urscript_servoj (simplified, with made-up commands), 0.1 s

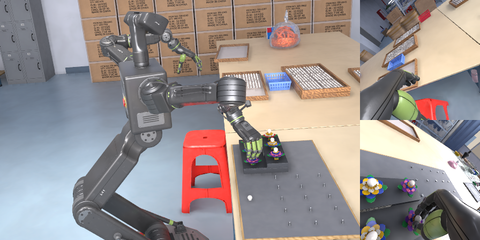R joints 107 49 -127 132 -120 95 -35, 381 -274 72, 0 0 -100, 51 -86 0, 11, tips 15 33 124, 21 59 125, 4 59 125, -13 56 122, -27 59 110. L joints 60 121 -49 124 104 -57 11, 314 456 254, 0 0 -100, -100 0 0, 96, tips 15 12 123, 21 -106 124, 4 -106 125, -13 -107 122, -28 -104 102. Torso joints 347. Base. Camera -153 -1725 815, 17 92 -35, 97 -21 -9
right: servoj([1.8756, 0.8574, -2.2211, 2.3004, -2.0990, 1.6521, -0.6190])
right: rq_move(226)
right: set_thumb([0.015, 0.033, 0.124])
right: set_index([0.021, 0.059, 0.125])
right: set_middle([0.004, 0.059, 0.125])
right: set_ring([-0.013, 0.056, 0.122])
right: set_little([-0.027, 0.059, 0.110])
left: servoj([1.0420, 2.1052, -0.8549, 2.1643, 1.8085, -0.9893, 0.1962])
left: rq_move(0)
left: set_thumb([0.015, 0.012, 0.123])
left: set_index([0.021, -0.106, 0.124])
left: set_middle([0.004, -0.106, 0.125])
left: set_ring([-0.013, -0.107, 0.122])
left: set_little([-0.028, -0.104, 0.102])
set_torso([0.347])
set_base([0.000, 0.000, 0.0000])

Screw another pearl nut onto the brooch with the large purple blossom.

right: servoj([1.8251, 0.7880, -2.1485, 2.1807, -1.8995, 1.7442, -0.3803])
right: rq_move(255)
right: set_thumb([0.015, 0.038, 0.122])
right: set_index([0.021, 0.057, 0.124])
right: set_middle([0.004, 0.058, 0.124])
right: set_ring([-0.013, 0.054, 0.122])
right: set_little([-0.027, 0.057, 0.110])
left: servoj([1.0416, 2.1049, -0.8581, 2.1648, 1.8066, -0.9865, 0.1963])
set_torso([0.348])
